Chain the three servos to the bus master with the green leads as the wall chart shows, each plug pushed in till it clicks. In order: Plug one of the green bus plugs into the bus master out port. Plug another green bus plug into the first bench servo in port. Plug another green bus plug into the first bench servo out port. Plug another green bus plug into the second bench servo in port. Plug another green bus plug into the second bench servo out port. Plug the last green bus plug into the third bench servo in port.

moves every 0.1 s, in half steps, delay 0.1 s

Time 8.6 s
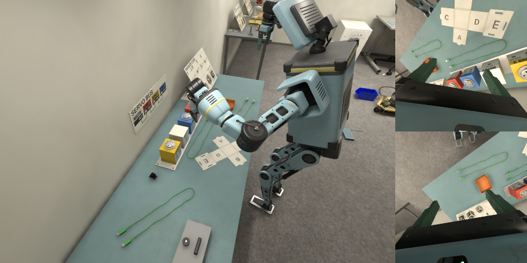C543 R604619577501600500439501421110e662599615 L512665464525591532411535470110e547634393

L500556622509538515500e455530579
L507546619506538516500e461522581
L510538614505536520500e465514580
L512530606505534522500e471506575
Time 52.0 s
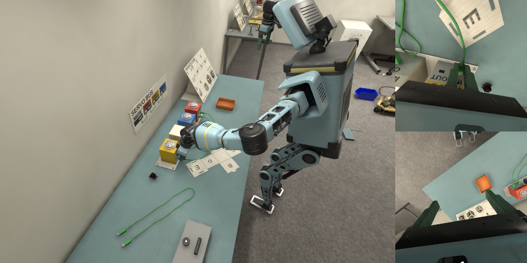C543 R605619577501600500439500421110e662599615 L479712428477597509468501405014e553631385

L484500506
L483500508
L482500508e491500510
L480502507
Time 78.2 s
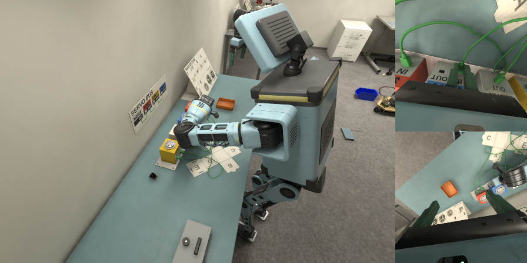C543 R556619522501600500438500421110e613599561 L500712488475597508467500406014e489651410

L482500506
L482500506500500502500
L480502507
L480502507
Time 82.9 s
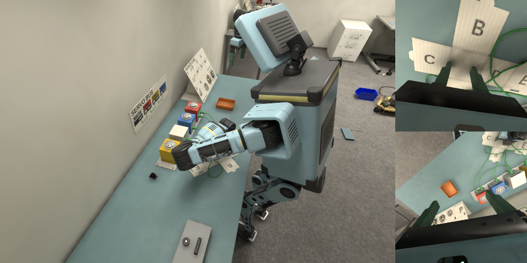C543 R555619522501600500438500421110e613599561 L539723443500600500414500449044e488658386

hold
L500502500
L500502500
L502504500
L505504503
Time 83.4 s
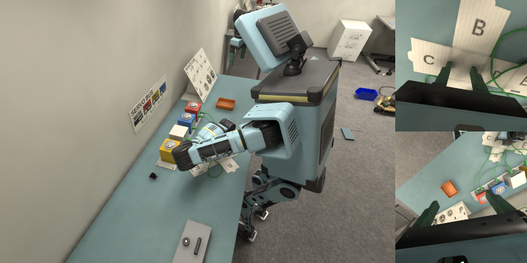C543 R555619522501600500438500421110e613599561 L539724443500600500414500449044e488658386

L508504508
L514504512
L519502515
L520502518
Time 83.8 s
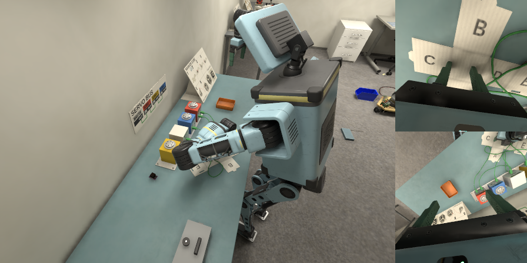C543 R555619522501600500438501421110e613599561 L540724445500600500414500449043e489659388

L520502519
L518502517
L518502517
L520502518
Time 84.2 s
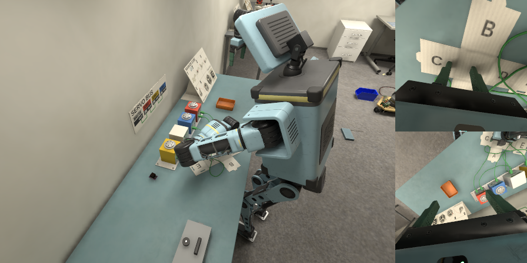C543 R555619522501600500438501421110e613599561 L545724448500600500414500450044e490662394

L520502518
L518502517
L518502517
L516502517
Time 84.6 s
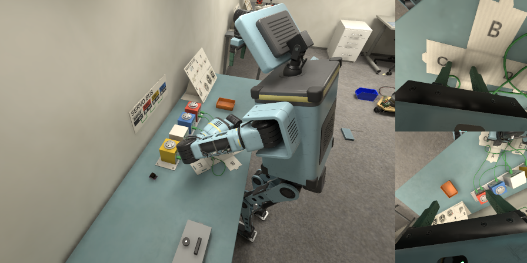C543 R555619522501600500438501421110e613599561 L549724453500600500414500450044e493665402

L515502514
L512502509
hold
L502502500
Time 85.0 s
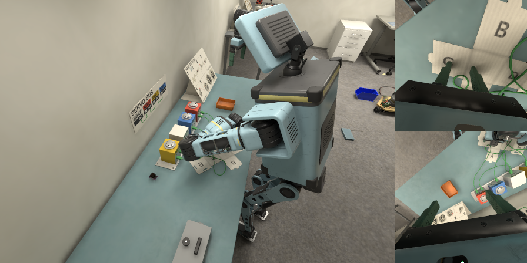C543 R555619522501600500438501421110e613599561 L552724455500600500414500450044e494666405

hold
L500502500
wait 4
L500504500
L501504502
L505504505
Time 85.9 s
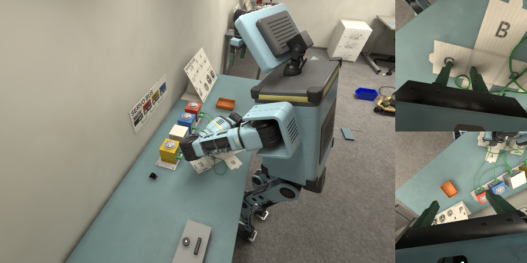C543 R555619522501600500438500421110e613599561 L552724455500600500414500450043e494666405

L508504508
L512502511
L515502512
L517504515
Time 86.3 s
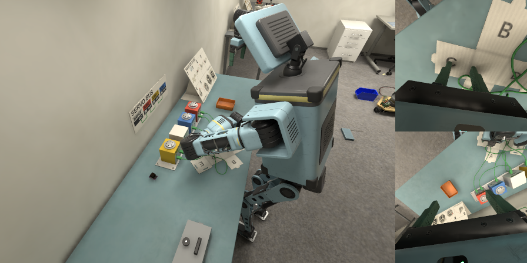C543 R555619522501600500438501421110e613599561 L554724457500600500414500450044e495667407

L517502515
L515502514
L515502516
L515502514
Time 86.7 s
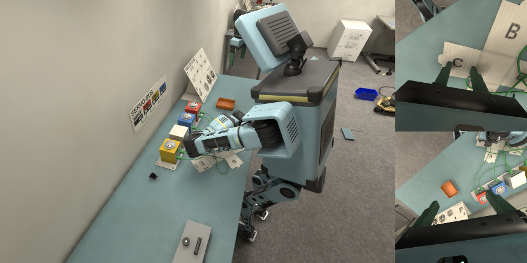C543 R555619522501600500438501421110e613599561 L558724460500600500414500450044e498668412

L514502512
L510502509
L505504505
L503504503
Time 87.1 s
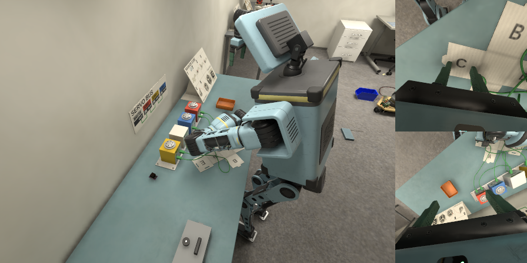C543 R555619522501600500438500421110e613599561 L561724463500600500414500450043e500669415

hold
hold
hold
hold
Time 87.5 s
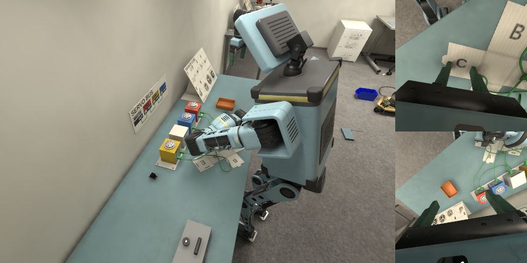C543 R555619522501600500438500421110e613599561 L561724463500600500414500450043e500670415

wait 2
L500494500
L500484502
L500456502
L500426500
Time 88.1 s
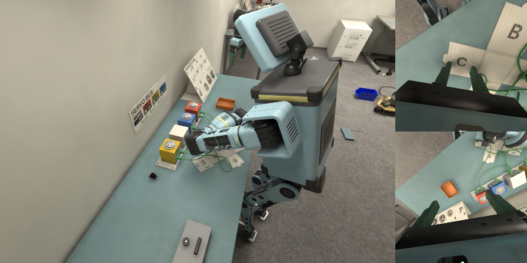C543 R555619522501600500438500421110e613599561 L561721463500600500414500450044e500669416

L500402502e482448531
L500394502e475418541
L500400502e475402541
L502414500e482416531
